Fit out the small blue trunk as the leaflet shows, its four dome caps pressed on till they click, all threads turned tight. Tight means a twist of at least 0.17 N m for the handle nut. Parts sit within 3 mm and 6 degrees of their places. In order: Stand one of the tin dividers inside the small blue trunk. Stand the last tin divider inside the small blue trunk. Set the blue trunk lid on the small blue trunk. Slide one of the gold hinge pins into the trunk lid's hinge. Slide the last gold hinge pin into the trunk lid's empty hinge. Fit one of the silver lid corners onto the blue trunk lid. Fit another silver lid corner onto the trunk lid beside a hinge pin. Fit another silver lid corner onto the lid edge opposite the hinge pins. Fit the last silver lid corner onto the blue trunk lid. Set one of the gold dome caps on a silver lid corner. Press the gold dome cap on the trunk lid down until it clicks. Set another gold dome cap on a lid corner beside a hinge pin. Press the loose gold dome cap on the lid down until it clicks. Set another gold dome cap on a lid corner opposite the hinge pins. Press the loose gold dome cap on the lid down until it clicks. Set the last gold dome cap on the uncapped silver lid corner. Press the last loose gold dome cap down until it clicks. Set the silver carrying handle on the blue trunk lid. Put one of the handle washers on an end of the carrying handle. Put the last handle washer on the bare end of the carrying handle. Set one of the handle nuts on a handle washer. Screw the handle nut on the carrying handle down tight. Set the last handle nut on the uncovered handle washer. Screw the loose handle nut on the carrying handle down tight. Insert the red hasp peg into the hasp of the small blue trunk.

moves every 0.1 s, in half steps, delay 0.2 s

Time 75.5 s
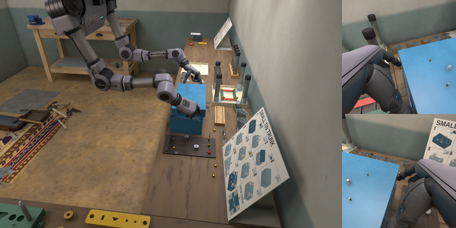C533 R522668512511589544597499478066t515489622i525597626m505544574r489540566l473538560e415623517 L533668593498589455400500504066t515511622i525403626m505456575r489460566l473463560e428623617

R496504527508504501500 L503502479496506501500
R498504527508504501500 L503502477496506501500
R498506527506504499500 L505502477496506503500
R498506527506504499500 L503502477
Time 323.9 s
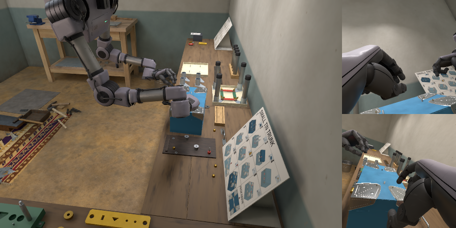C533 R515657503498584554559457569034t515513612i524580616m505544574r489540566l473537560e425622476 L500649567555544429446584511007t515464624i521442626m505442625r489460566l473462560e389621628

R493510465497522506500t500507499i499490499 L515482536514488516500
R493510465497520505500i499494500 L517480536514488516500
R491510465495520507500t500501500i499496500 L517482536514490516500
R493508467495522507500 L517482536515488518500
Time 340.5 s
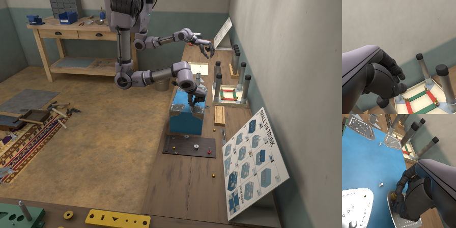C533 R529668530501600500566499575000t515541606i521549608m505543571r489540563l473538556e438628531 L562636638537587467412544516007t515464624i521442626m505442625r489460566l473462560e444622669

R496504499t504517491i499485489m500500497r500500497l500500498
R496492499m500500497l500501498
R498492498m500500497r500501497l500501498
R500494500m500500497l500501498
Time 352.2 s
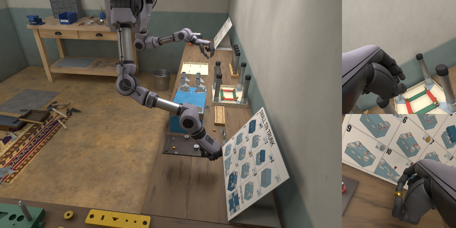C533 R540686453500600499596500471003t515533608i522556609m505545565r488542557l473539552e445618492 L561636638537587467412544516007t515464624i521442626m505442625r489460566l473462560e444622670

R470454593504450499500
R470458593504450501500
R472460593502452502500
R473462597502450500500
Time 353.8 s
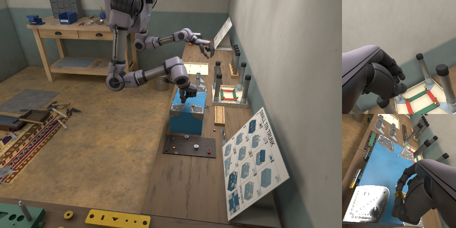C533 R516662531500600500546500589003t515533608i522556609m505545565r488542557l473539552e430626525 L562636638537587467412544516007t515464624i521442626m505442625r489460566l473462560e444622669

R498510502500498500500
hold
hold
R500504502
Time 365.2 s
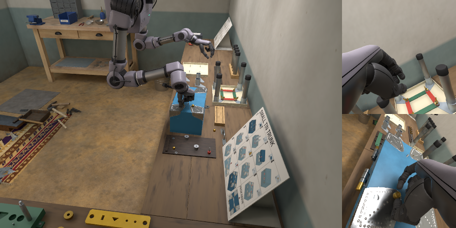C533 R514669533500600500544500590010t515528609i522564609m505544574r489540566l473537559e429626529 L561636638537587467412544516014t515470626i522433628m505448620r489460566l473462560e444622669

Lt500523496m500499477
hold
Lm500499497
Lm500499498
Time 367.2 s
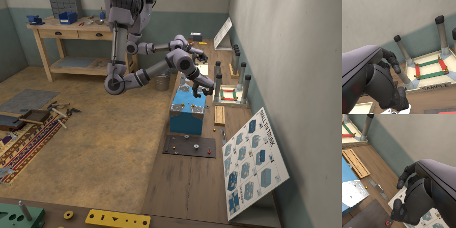C533 R536638500503600500598497521010t515528609i522564609m505544574r489540566l473537559e435619495 L549655647528595487405525481015t515475609i523433610m505456575r489460566l473462560e432623648

Lt500498500
Lt500500499i500502499m500500499 B500498500
Li500499500 B500492500
Lt500499500i500499500 B500485500
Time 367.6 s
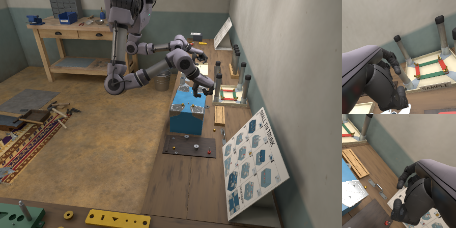C533 R536638500503600500598497522010t515528609i522564609m505544574r489540566l473537559e435619495 L550655647528595487405525481013t516474609i523435609m505456574r489460566l473462560e432623648

B500477500
B500469500
Lm500500501 B500462500
B500455500
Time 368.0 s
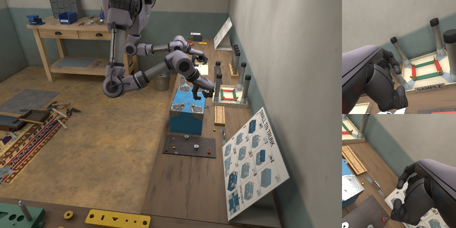C533 R535638491503600500598497522010t515528609i522564609m505544574r489540566l473537559e434619486 L548655638528595487405525481013t516473609i523434609m505456574r489460566l473462560e431623639

B500449500
B500443500
B500440500
B500437500
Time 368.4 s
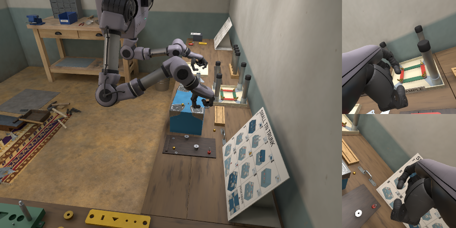C533 R532638469503600500598497522010t515528609i522564609m505544574r489540566l473537559e431619464 L545655616528595487405525481013t516473609i523434609m505456575r489460566l473462560e428623617

B500434500
B500432500
B500428500
B500429500
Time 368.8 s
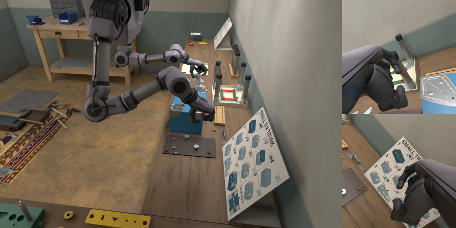C533 R528638441503600500598497522010t515528609i522564609m505544574r489540566l473537559e427619435 L542655588528595487405525481013t516473609i523434609m505456575r489460566l473462560e424623588

B500430500
B501433500
B501433500
B500436500
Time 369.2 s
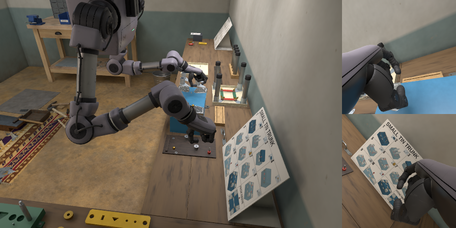C533 R524638410503600500598497522010t515528609i522564609m505544574r489540566l473537559e423619405 L538655558528595487405525481013t516473609i523434609m505456575r489460566l473462560e420623558

B500442500
B500446500
B500451500
B500457500
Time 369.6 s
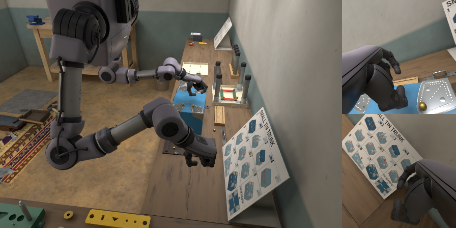C533 R521638384503600500598497522010t515528609i522564609m505544574r489540566l473537559e420619379 L534655531528595487405525481013t516473609i523434609m505456575r489460566l473462560e417623532

B500465500
B500472500
B500480500
B500487500
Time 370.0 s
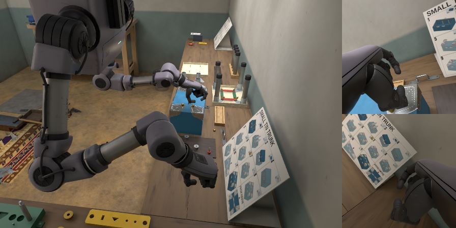C533 R518638368503600500598497522010t515528609i522564609m505544574r489540566l473537559e418619363 L532655515528595487405525480013t516473609i523434609m505456575r489460566l473462560e415623516

B500494500
hold
hold
hold
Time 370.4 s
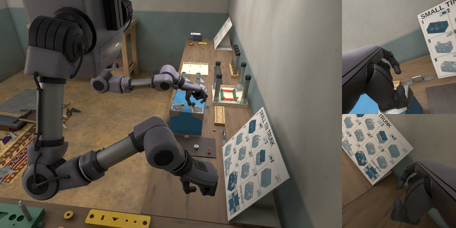C533 R518638365503600500598497522010t515528609i522564609m505544574r489540566l473537559e417619360 L532655512528595487405525481013t516473609i523434609m505456575r489460566l473462560e414623512

hold
L515496504503488506500
L530492510504476512500
L548476512506464517500
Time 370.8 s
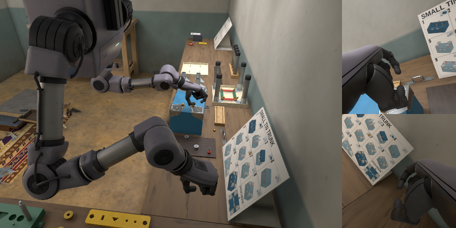C533 R518638365503600500598497522010t515528609i522564609m505544574r489540566l473537559e417619360 L532655513527596489406524478013t516473609i523434609m505456575r489460566l473462560e416624511

L557462518509456523500
L561466518509452525500
L561484520509450525500
L557526516507454523500
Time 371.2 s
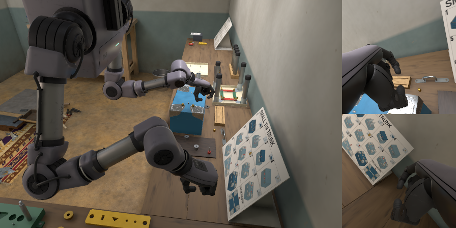C533 R518638365504600500598497522010t515528609i522564609m505544574r489540566l473537559e417619360 L543649517514599499414512451013t516473609i523434609m505456575r489460566l473462560e438628500

L553566515507460521500
L542592514508466517500
L532600512506474513500
L525606509506480511500
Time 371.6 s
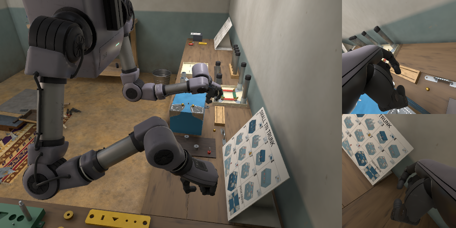C533 R518638365504600500598497522010t515528609i522564609m505544574r489540566l473537559e417619360 L554661520497600506432503427013t516473609i523434609m505456575r489460566l473462560e458626498

L523606507505482507500
L519604505503484506500
L515602504501488506500
L510590503501492504500
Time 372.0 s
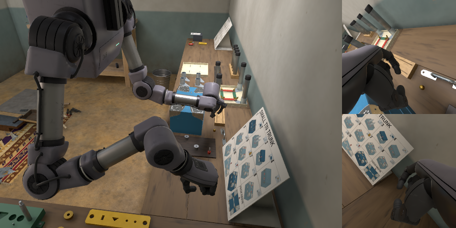C533 R518638365503600500598497522010t515528609i522564609m505544574r489540566l473537559e417619360 L559684522489599508443500418013t516473609i523434609m505456575r489460566l473462560e469624499

L504574501
L500544500
hold
hold
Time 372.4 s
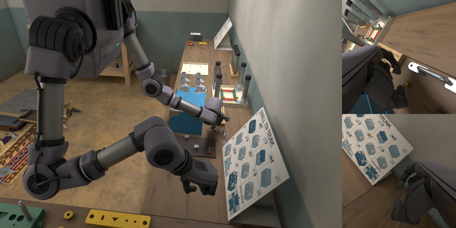C533 R518638365503600500598497522010t515528609i522564609m505544574r489540566l473537559e417619360 L560700523486599508446499416013t516473609i523434609m505456575r489460566l473462560e477621499

hold
L497514508500498500500
L494526515
L495530511
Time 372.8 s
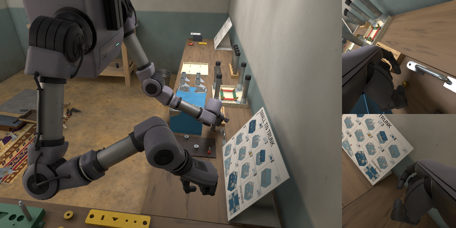C533 R518638365503600500598497522010t515528609i522564609m505544574r489540566l473537559e417619360 L560701523487599508446499416013t516473609i523434609m505456575r489460566l473462560e477621499

L498528502
L500524498
L500516500
L500508500
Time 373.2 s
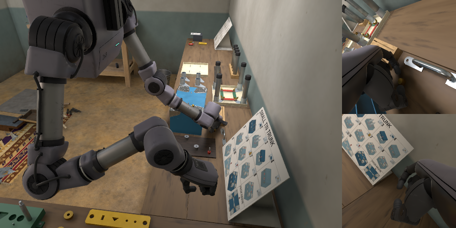C533 R518638365503600500598497522010t515528609i522564609m505544574r489540566l473537559e417619360 L559707524486599508447500415013t516473609i523434609m505456575r489460566l473462560e481619500

L498506498500500500500
hold
Li500499502
Li500500502
Lt501496500i500503501
Li499504501
Lt500496500
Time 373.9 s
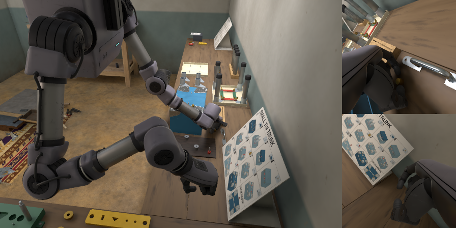C533 R518638365503600500598497522010t515528609i522564609m505544574r489540566l473537559e417619360 L559707525487599508447500415012t515473608i523435609m505456575r489460566l473462560e481619500

Li500504501
Lt500498500i500504501
Lt500498500i500504501
Lt500497501i500504501
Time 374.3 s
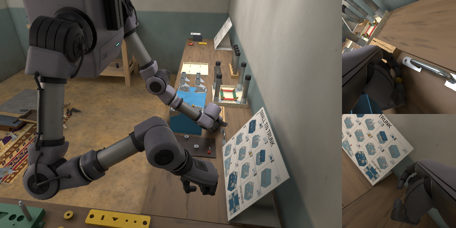C533 R518638365503600500598497522010t515528609i522564609m505544574r489540566l473537559e417619360 L560707525487599508447500415005t515469608i522440609m505456575r489460566l473462560e481619500

Lt500501500i500500501
Lt500499499i500501499m500500499r500500499l500500499
Lt501497498i500503498m500500497r500500497l500500497
Li500503499
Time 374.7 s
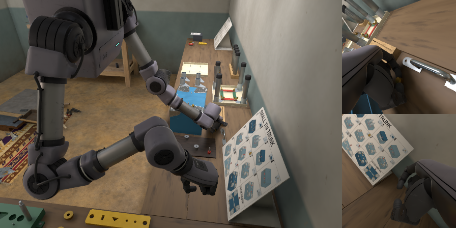C533 R518638365503600500598497522010t515528609i522564609m505544574r489540566l473537559e417619360 L560707525487599508447500415003t515468608i522442609m505456575r489460566l473462560e481619500

Lm500500497r500500497l500500497
Lm500500497r500500497l500500498
Lm500500497l500500498
L496502499t500497499m500500497r500500497l500500498
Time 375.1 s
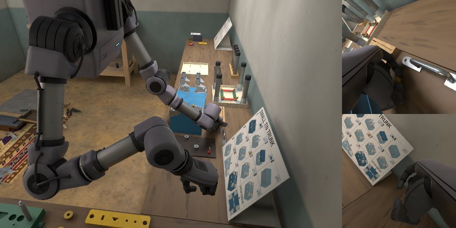C533 R518638365503600500598497522010t515528609i522564609m505544574r489540566l473537559e417619360 L559707525487599508447500415003t516467607i522443608m505456571r489460562l473462556e481619500

L496484499
L496462499i500503499m500500497r500499498l500499498
L499430504500498500500t501498500i500503499l500499499
L498408512500496500500i500502499m500500499r500499500l500499500
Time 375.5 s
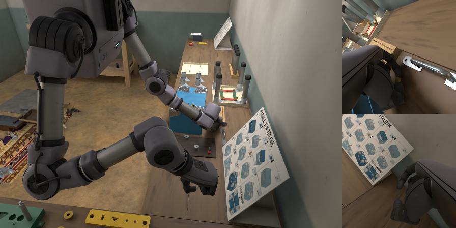C533 R518638365503600500598497522010t515528609i522564609m505544574r489540566l473537559e417619360 L559705525487599508447500415002t515467607i522443609m505456568r489460559l473462554e478621500

L493398523500492500500
L488402532502488500500t501497499i500503499
L485402540502486498500t500496499i500504499
L484408547500484498500m500500499r500499499
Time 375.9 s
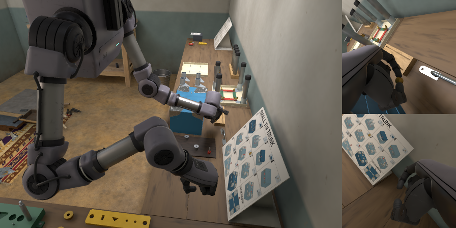C533 R518638365503600500598497522010t515528609i522564609m505544574r489540566l473537559e417619359 L558685528487599507450500413002t516467608i522443609m505456566r488459559l473461553e470624503

L480414557500482498500t500496499l500499499
L475420568501478496500t501495499i500504498m500499499
L468430575501474496500r500500499
L464440580499472494500
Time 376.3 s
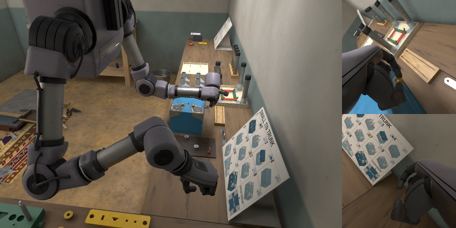C533 R518638365503600500598497522010t515528609i522564609m505544574r489540566l473537559e417619359 L554666539490599506461502408002t515467608i522443610m505456565r488458558l472461553e467625511

L459452586499468492500
L454466589499468492500
L447484588497468492500t501497498
L443504582497468492500t501496498
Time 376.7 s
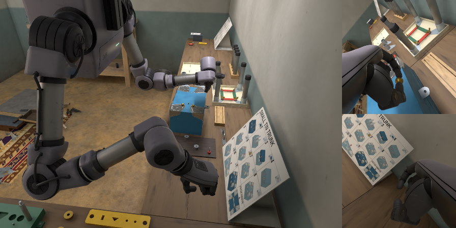C533 R518638365503600500598497522010t515528609i522564609m505544574r489540566l473537559e417619359 L546654556495600504483503402002t515466609i522443610m505455565r488458557l472460553e463623530

L442530566497474494500t501497499i500503498r500500501
L450550547497480496500t501498499m500501502r500500502l500501501
L475554526498488498500r500501502
L500548512r500501502l500501502
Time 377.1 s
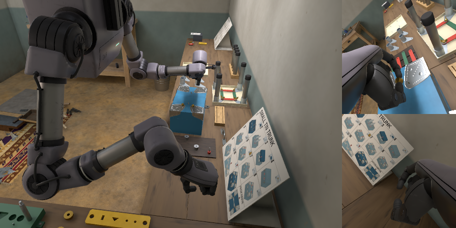C533 R518638365503600500598497522010t515528609i522564609m505544574r489540566l473537559e417619359 L534657572499600501504501400002t515466608i522443610m505455565r488458558l472460553e452619546

L508528503
hold
hold
hold
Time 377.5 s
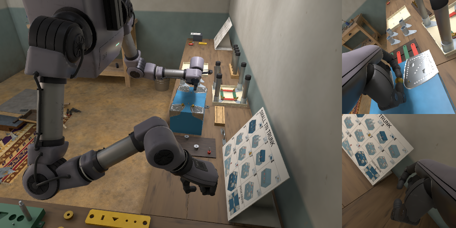C533 R518638365503600500598497522010t515528609i522564609m505544574r489540566l473537559e417619360 L533666574500600500507500400002t515467608i522443609m505456567r488459560l473462555e452619545

L500500500
hold
L502504500
L506508501
L512510500
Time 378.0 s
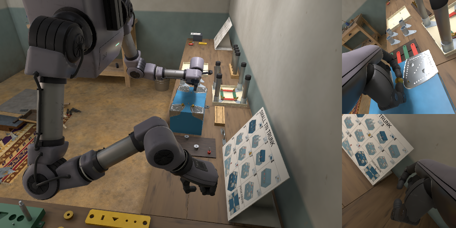C533 R518638365503600500598497522010t515528609i522564609m505544574r489540566l473537559e417619360 L533666575500600500507500400002t515467608i522443609m505456567r488459560l473462555e452619544

L514512500
L510512501
L504510499
L500508500
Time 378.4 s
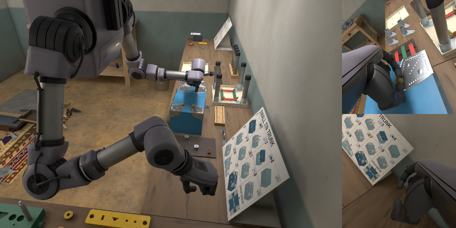C533 R518638365503600500598497522010t515528609i522564609m505544574r489540566l473537559e417619360 L535668575500600500507500400002t515467608i522443609m505456567r488459560l473462555e455620542

L500508500
hold
L498502500
L498502500
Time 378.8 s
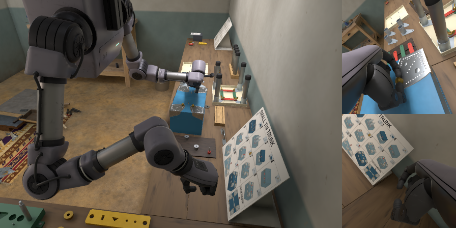C533 R518638365503600500598497522010t515528609i522564609m505544574r489540566l473537559e417619360 L535670575500600500507500400002t515467608i522443609m505456567r488459560l473462555e455620542

hold
hold
Lt500498500i500501500
Lt500499500i500500501
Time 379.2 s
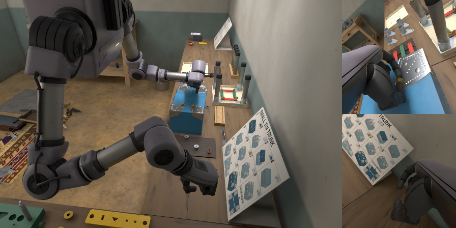C533 R518638365503600500598497522010t515528609i522564609m505544574r489540566l473537559e417619360 L535670575500600500507500400002t515467608i522443609m505456567r488459560l473462555e455620542

Lt500501500i500499500
hold
Lt500502499i500499499
Lt500502500i500498500
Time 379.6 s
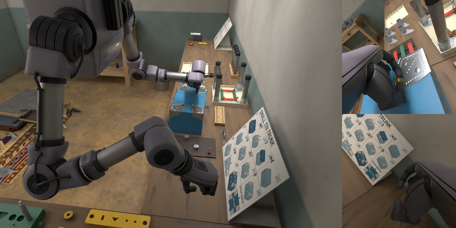C533 R518638365503600500598497522010t515528609i522564609m505544574r489540566l473537559e417619360 L535670575500600500507500400004t515468608i522442609m505456567r488459560l473462555e455620542

Lt500505501i500495500
Lt500503500m500500501r500500501l500500501
Lt500501500i500496500m500500504r500501503l500501503
Lm500500505r500501504l500501503
